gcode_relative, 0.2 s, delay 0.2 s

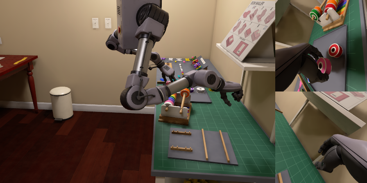R 409 -309 217, 42 0 -91, 88 25 41, 30, tips 15 24 124, 22 69 125, 5 69 126, -11 40 66, -27 38 59. L 313 365 73, 32 17 -93, -51 86 -1, 52, tips 15 -14 124, 24 -81 125, 5 -81 125, -12 -42 56, -28 -40 51. Base. Camera -200 -1217 670, 16 91 -38, 99 -17 0

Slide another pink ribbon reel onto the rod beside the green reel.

T2 G91 G1 X8.6 Y-37.2 Z10.3 A-6.0 B4.5 C1.5 S37.2
